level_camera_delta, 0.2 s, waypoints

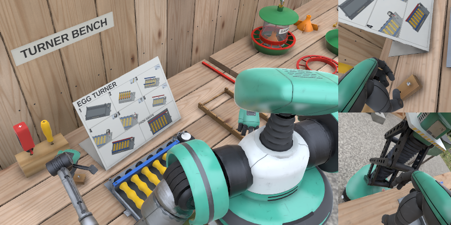R 321 1004 914, 0 100 0, -7 0 -100, 69, tips 15 5 124, 24 89 126, 7 88 125, -10 41 66, -21 39 60. L -343 1061 779, -19 98 5, -7 3 -100, 10, tips 17 -29 106, 18 -65 108, 7 -43 74, -10 -41 66, -21 -39 60. Base. Camera 1123, 1 70 72, 100 -1 0

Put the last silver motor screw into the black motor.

R500500500500500500501t500500500i500500500m500500500r500500500l500500500 L498516498500499500499t500500500i500500500m500500500r500500500l500500499 B500500500
